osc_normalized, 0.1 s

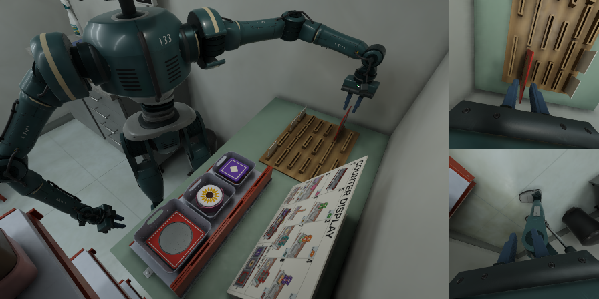R 114 -315 565, -7 41 -91, -100 2 8, 30. L 328 693 982, 0 0 -100, -90 -43 0, 24. Base. Camera 765 -76 1509, -64 30 -71, 45 89 -3

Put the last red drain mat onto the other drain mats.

[0.000, 0.000, 0.000, 0.000, 0.000, 0.000, 0.46, -0.001, 0.000, -0.054, 0.000, 0.000, 0.000, 0.57, 0.000, 0.000, 0.000]
